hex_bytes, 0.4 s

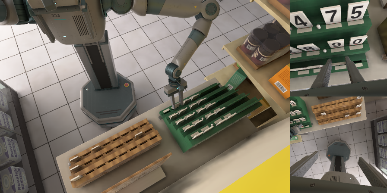R -253 507 477, 0 100 0, -99 0 -14, 128. L 216 1061 448, 21 90 -38, -88 0 -48, 43. Base. Camera 1150, 1 90 43, 100 -1 0

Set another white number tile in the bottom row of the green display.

8008008008008008000007F7805834800800800BE4800800800
